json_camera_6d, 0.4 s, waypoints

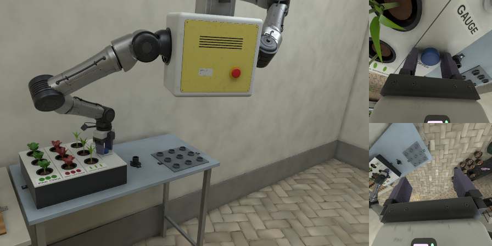R 181 -537 1586, -7 94 33, 96 -3 29, 94. L -376 123 1363, -8 94 34, 39 -28 88, 52. Base. Camera 706, 7 -94 -33
{"right": {"position": [0.181, -0.537, 1.586], "rotation": [-0.287, -0.335, 0.898, 0.955, -0.032, 0.294], "gripper": 0.094}, "left": {"position": [-0.376, 0.123, 1.363], "rotation": [-0.917, -0.201, 0.344, 0.391, -0.284, 0.875], "gripper": 0.052}, "base": [0.000, 0.000, 0.000]}

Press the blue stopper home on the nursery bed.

{"right": {"position": [0.182, -0.537, 1.586], "rotation": [-0.287, -0.335, 0.897, 0.955, -0.032, 0.294], "gripper": 0.094}, "left": {"position": [-0.349, 0.042, 1.335], "rotation": [-0.917, -0.201, 0.344, 0.391, -0.284, 0.875], "gripper": 0.052}, "base": [0.000, 0.000, 0.000]}
